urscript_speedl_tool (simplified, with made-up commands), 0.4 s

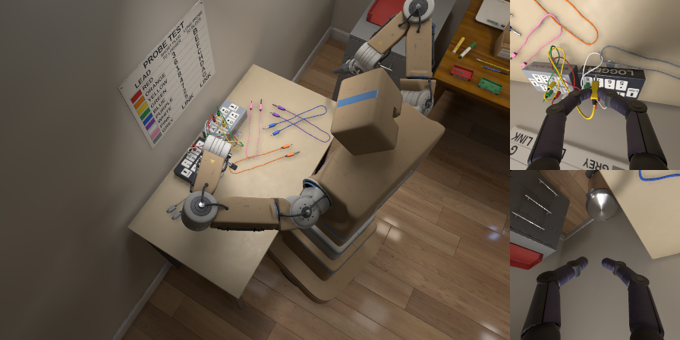R 346 1232 1058, -17 80 58, -96 0 -28, 21, tips 0 -19 146, 0 18 146. L -173 1233 646, -14 91 40, -53 27 -80, 5, tips 0 11 145, 0 -11 146. Base. Camera 1389, -2 90 43, 100 2 0

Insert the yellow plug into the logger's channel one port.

right: speedl(in_tool([0.000, 0.000, 0.000, 0.00, 0.00, 0.00]), a=5)
right: rq_move(214)
right: set_thumb([0.000, 0.000, 0.000])
right: set_index([0.000, 0.000, 0.000])
left: speedl(in_tool([-0.215, 0.094, 0.074, -0.28, -0.83, 0.11]), a=5)
left: rq_move(255)
left: set_thumb([0.000, 0.000, 0.000])
left: set_index([0.000, 0.000, 0.000])
set_base([0.000, 0.000, 0.000])
